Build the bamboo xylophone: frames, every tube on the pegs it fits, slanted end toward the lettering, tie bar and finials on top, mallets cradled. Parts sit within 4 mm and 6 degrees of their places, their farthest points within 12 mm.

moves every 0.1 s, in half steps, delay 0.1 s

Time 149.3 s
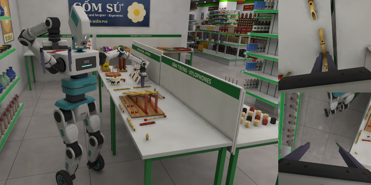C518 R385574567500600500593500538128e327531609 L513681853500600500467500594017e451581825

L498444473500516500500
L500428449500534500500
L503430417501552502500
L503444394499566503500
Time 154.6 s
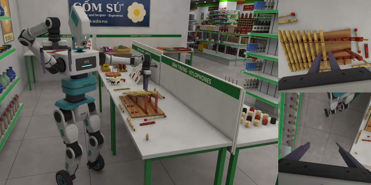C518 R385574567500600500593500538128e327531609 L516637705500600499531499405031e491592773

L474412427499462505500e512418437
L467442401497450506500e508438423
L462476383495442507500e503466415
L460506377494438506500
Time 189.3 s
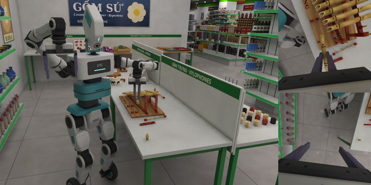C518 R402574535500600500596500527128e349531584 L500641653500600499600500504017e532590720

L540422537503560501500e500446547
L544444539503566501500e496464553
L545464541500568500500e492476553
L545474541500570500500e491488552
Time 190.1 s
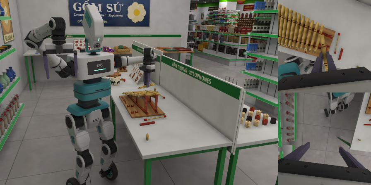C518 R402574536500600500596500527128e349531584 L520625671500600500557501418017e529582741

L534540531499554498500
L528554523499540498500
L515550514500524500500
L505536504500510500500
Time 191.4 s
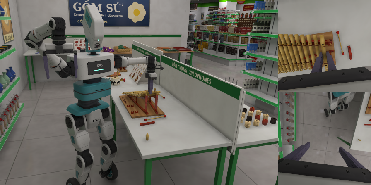C518 R402574536500600500596500527128e349531584 L526643676500600500528500404017e526588751

L500520500
L500510500
hold
hold
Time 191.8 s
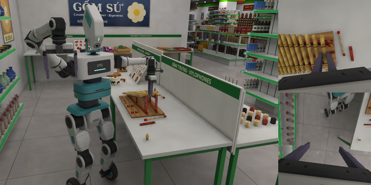C518 R402574536500600500596500527128e349531584 L526647676500600500528500404017e526589751

L500500500502500499510
L500500500502500499505
L500500500500500500500
hold
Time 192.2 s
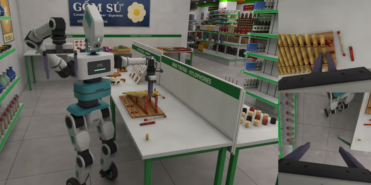C518 R402574536500600500596500527128e349531584 L526647676500600500528500404017e526589751

L500500500
hold
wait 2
L500474500500500500504
L499448498500500500512
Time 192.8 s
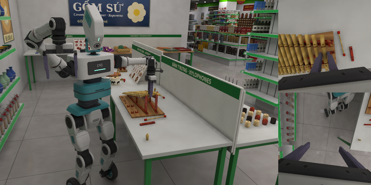C518 R402574536500600500596500527128e349531584 L526644676500600500528500404022e526588750

Re498500501 L500428496e506476487
L499418491
L497418476500498500500
L493430456500496500500
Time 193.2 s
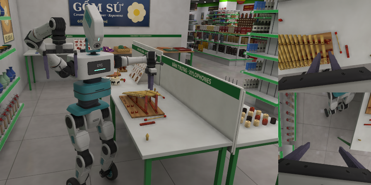C518 R402574536500600500596500527128e349531584 L525627674500600500528500404034e528583745

L491462433501496502500e519468429
L490500416501496502500e516474421
L489534407500494500500
L488560405499494498500
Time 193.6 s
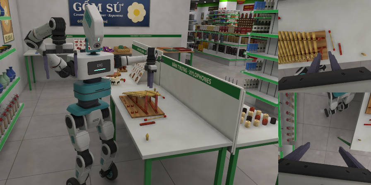C518 R402574536500600500596500527128e349531584 L523626656500600501532501405034e532579728

L490572408499494498500
L491580413499494498500
L489588418
L490594424497496499500e493532437
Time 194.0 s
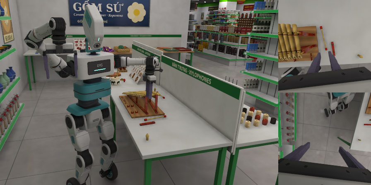C518 R402574536500600500596500527128e349531584 L520642637500600501535501406034e532586710

L492600435
L494602446497496499500
L496600461e487558466
L497592476
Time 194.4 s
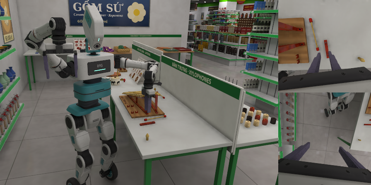C518 R402574536500600500596500527128e350531584 L519664625500600501538501408034e529595699

L500570488
L501544497
L500520500
hold
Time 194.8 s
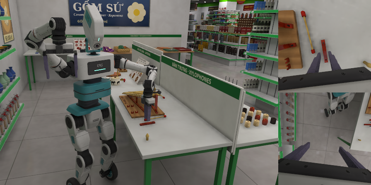C518 R402574536500600500596500527128e350531584 L519675624500600500538500407034e528601698

hold
hold
L504516502
L506534503499498503500
L505538501
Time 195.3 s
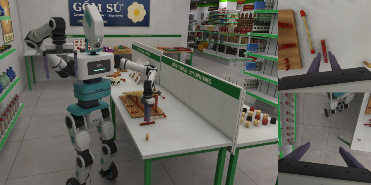C518 R402574536500600500596500527128e350531584 L519677624500600500538500408034e528602698

L502532499500500500500
L500518500
L500506500
hold
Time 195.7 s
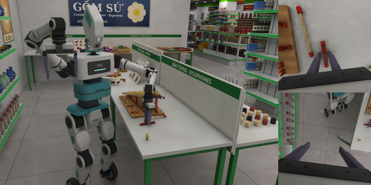C518 R402574536500600500596500527128e350531584 L520683624500600500539500408034e527605698

L500500500500500500466
hold
hold
hold
hold
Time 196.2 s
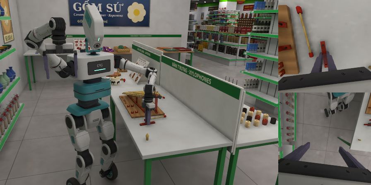C518 R402574536500600500596500527128e350531584 L520683624500600500539500408017e527605698

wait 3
L500484500
L501466506
L504440526500502500500
L509418548500504500500e519458549
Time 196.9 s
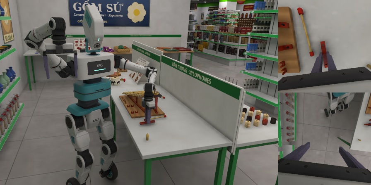C518 R402574535500600500596500527128e350531584 L520677625500600500538500408017e529601701

L512408567500504500500e521450567
L513406578501504502500
L515406584501506502500
L515408589503508501500
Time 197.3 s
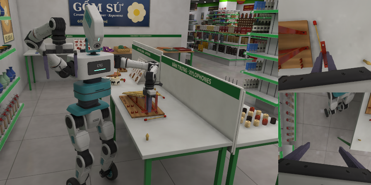C518 R402574536500600500596500527128e350531584 L522657640500600499535499406017e532592717

L516408590503506501500
L515410589503506501500
L514420582503506501500
L513434574503506501500
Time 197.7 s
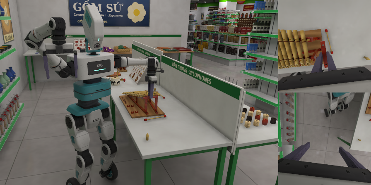C518 R402574536500600500596500527128e350531584 L526637659500600499530499405017e531585735

L509460555
L506486534501502502500
L504500514
hold
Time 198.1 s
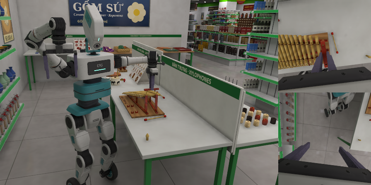C518 R402574536500600500596500527128e350531584 L528630669500600500528500404017e529584742

L500500500
hold
L500500500
L500504500
L500510500502502499500
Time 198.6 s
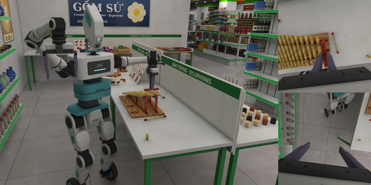C518 R402574536500600500596500527128e350531584 L528631669500600500528500404017e529584742

L501514502
L500516500
L500518500
L500518500
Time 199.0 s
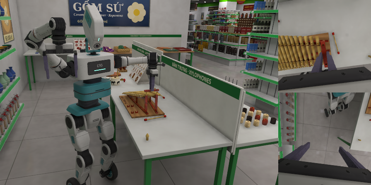C518 R402574536500600500596500527128e350531584 L528634669500600501527501404017e529585742

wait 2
L500500500
hold
L500502500
L500510500
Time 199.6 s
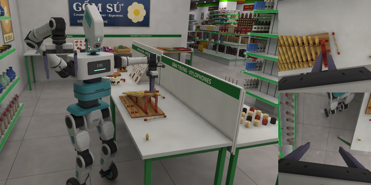C518 R402574536500600500596500527128e350531584 L528636669500600501527501404017e529585742

L500520500
L500524500e499502505
L500524500e499502505
L500514500e500502504
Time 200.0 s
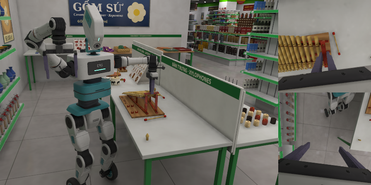C518 R402574536500600500596500527128e349531583 L528640669500600501527501404017e529586743

Le499500503
hold
hold
L500502500500500500510
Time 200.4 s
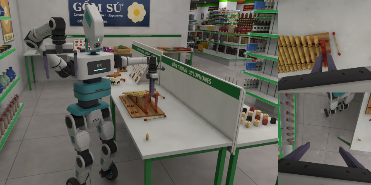C518 R402574536500600500596500527128e349531584 L528641669500600500527500404017e529586743

L500502500500500500508
hold
hold
L500500500
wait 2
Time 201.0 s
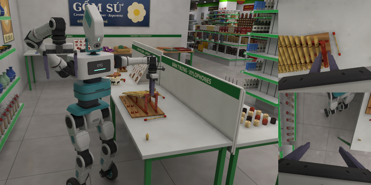C518 R402574536500600500596500527128e349531584 L528641669500600500527500404025e529586743

hold
L500474500500500500508
L501450506500498500513
L503454528498492501500
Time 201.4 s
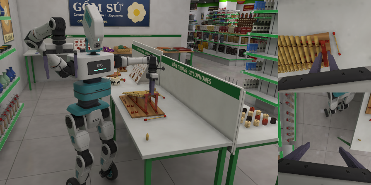C518 R402574536500600500596500527128e349531584 L528637670500600500527500404025e529585743

L506470557499484503500
L509492590499476503500
L511510610498470504500
L510522617499468505500
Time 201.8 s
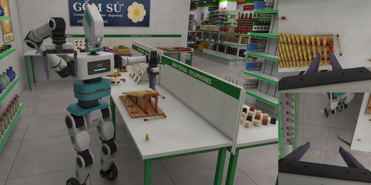C518 R402574535500600500596500527128e349531583 L530632684499600499541500409038e521585761

L510524617499468505500
L512526616498468504500
L512526616499466503500e409502581
L512526616500466504500e409506570
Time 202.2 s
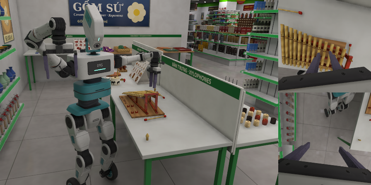C518 R402574536500600500596500527128e350531584 L532638710496600496562499422038e501585782

L512526616498468504500e410504555
L513526617498468504500
L513526617498468504500
L512526616497468502500
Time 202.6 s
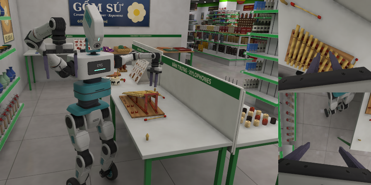C518 R402574536500600500596500527128e349531584 L535643736494600492580500440038e482585792

L514526615498468501500e438506520
L514526615498468501500
L514526615497468502500
L513526617497466502500
